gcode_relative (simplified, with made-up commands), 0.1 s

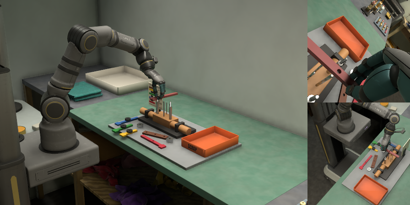R 480 -78 160, 0 0 -100, 0 -100 0, 9, tips 13 28 104, 20 49 106, 6 49 105. Base. Camera -522 -1301 711, 59 73 -34, 78 -63 -1

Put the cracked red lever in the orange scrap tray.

G91 G1 X0.3 Y-3.3 Z0.5 A0.0 B0.0 C0.0 S0.0
